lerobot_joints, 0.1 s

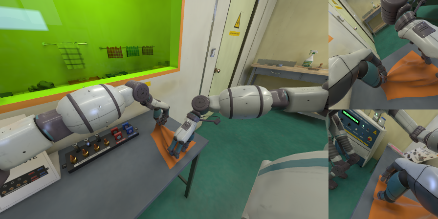R joints 97 97 -79 126 130 -57 -80, 440 -354 40, 2 17 -99, 0 99 17, 36, tips 21 29 153, 30 86 154, 6 86 155. L joints 118 -1 -85 85 87 -57 -5, 616 -383 106, 0 0 -100, 0 100 0, 0, tips 21 -49 152, 30 -67 154, 6 -66 153. Torso joints 335. Base. Head -42 32. Camera 230 -60 507, 63 -57 -53, -67 -74 0
{"right_j1.pos": 97.0, "right_j2.pos": 96.9, "right_j3.pos": -79.4, "right_j4.pos": 126.3, "right_j5.pos": 130.4, "right_j6.pos": -57.2, "right_j7.pos": -79.7, "right_grip.pos": 31, "right_thumb_x.pos": 21.3, "right_thumb_y.pos": 29.2, "right_thumb_z.pos": 153.4, "right_index_x.pos": 30.3, "right_index_y.pos": 85.8, "right_index_z.pos": 154.4, "right_middle_x.pos": 5.6, "right_middle_y.pos": 86.4, "right_middle_z.pos": 154.9, "left_j1.pos": 118.2, "left_j2.pos": -0.7, "left_j3.pos": -85.2, "left_j4.pos": 85.0, "left_j5.pos": 87.4, "left_j6.pos": -57.2, "left_j7.pos": -5.5, "left_grip.pos": 0, "left_thumb_x.pos": 21.4, "left_thumb_y.pos": -49.2, "left_thumb_z.pos": 152.3, "left_index_x.pos": 30.3, "left_index_y.pos": -67.0, "left_index_z.pos": 154.2, "left_middle_x.pos": 5.7, "left_middle_y.pos": -66.2, "left_middle_z.pos": 153.4, "t1.pos": 335.1, "forward.pos": 0.0, "left.pos": 0.0, "turn_left.pos": 0.0, "pan.pos": -42.0, "tilt.pos": 31.9}

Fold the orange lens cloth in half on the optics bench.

{"right_j1.pos": 97.0, "right_j2.pos": 96.8, "right_j3.pos": -79.3, "right_j4.pos": 126.2, "right_j5.pos": 130.2, "right_j6.pos": -57.5, "right_j7.pos": -79.4, "right_grip.pos": 31, "right_thumb_x.pos": 21.1, "right_thumb_y.pos": 27.7, "right_thumb_z.pos": 153.4, "right_index_x.pos": 30.3, "right_index_y.pos": 87.8, "right_index_z.pos": 154.3, "right_middle_x.pos": 5.7, "right_middle_y.pos": 88.4, "right_middle_z.pos": 154.9, "left_j1.pos": 118.2, "left_j2.pos": -0.7, "left_j3.pos": -85.2, "left_j4.pos": 85.0, "left_j5.pos": 87.4, "left_j6.pos": -57.2, "left_j7.pos": -5.4, "left_grip.pos": 0, "left_thumb_x.pos": 22.4, "left_thumb_y.pos": -55.2, "left_thumb_z.pos": 150.5, "left_index_x.pos": 29.7, "left_index_y.pos": -62.7, "left_index_z.pos": 153.0, "left_middle_x.pos": 5.8, "left_middle_y.pos": -65.4, "left_middle_z.pos": 153.0, "t1.pos": 335.0, "forward.pos": 0.0, "left.pos": -0.1, "turn_left.pos": 0.0, "pan.pos": -42.0, "tilt.pos": 31.9}
